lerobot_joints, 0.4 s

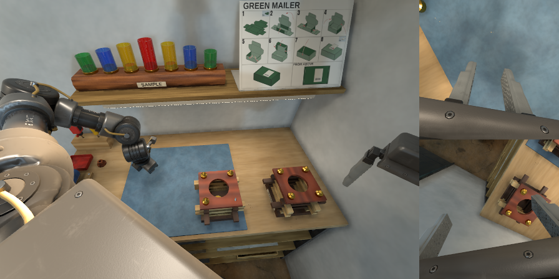R joints 146 20 -125 126 -49 35 -156, 403 -156 468, 0 0 -100, 19 98 0, 110. L joints 81 75 -121 119 -55 -40 -56, 360 523 114, 22 26 -94, -4 -96 -28, 36. Torso joints 929. Base. Head 32 46. Camera 118 44 766, 59 37 -72, 53 -85 0
{"right_j1.pos": 145.9, "right_j2.pos": 19.6, "right_j3.pos": -125.1, "right_j4.pos": 126.1, "right_j5.pos": -49.0, "right_j6.pos": 35.1, "right_j7.pos": -155.8, "right_grip.pos": 100, "left_j1.pos": 81.3, "left_j2.pos": 74.8, "left_j3.pos": -121.1, "left_j4.pos": 118.6, "left_j5.pos": -54.5, "left_j6.pos": -39.7, "left_j7.pos": -56.3, "left_grip.pos": 32, "t1.pos": 928.6, "forward.pos": 0.0, "left.pos": 0.0, "turn_left.pos": 0.0, "pan.pos": 31.8, "tilt.pos": 45.8}

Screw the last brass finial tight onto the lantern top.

{"right_j1.pos": 145.9, "right_j2.pos": 19.6, "right_j3.pos": -125.1, "right_j4.pos": 125.9, "right_j5.pos": -49.0, "right_j6.pos": 35.1, "right_j7.pos": -155.9, "right_grip.pos": 100, "left_j1.pos": 74.7, "left_j2.pos": 81.4, "left_j3.pos": -120.4, "left_j4.pos": 108.2, "left_j5.pos": -37.0, "left_j6.pos": -38.5, "left_j7.pos": -60.2, "left_grip.pos": 32, "t1.pos": 928.6, "forward.pos": 0.0, "left.pos": 0.0, "turn_left.pos": 0.0, "pan.pos": 31.8, "tilt.pos": 45.8}
